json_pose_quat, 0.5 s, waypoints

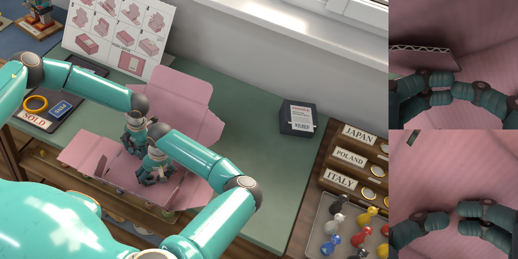R 467 -30 758, 0 1 -100, -71 70 1, 7, tips 0 -12 126, 12 11 127, -12 12 127. L 512 69 779, 0 1 -100, -36 -93 -1, 0, tips 0 6 126, 12 -7 128, -12 -7 129. Base. Camera -152 -328 1861, 61 20 -77, 44 -89 11
{"right": {"position": [0.467, -0.030, 0.758], "rotation": [0.002, -0.385, 0.923, 0.004], "gripper": 0.007, "thumb": [0.000, -0.012, 0.126], "index": [0.012, 0.011, 0.127], "middle": [-0.012, 0.012, 0.127]}, "left": {"position": [0.512, 0.069, 0.779], "rotation": [0.005, -0.983, 0.181, 0.001], "gripper": 0.000, "thumb": [0.000, 0.006, 0.126], "index": [0.012, -0.007, 0.128], "middle": [-0.012, -0.007, 0.129]}, "base": [0.000, 0.000, 0.000]}

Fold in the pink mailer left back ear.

{"right": {"position": [0.467, -0.032, 0.746], "rotation": [-0.001, -0.383, 0.924, 0.002], "gripper": 0.013, "thumb": [0.000, -0.014, 0.129], "index": [0.012, 0.014, 0.131], "middle": [-0.012, 0.014, 0.130]}, "left": {"position": [0.488, 0.115, 0.804], "rotation": [-0.129, -0.881, 0.452, 0.053], "gripper": 0.004, "thumb": [0.000, 0.011, 0.129], "index": [0.012, -0.011, 0.131], "middle": [-0.012, -0.010, 0.131]}}
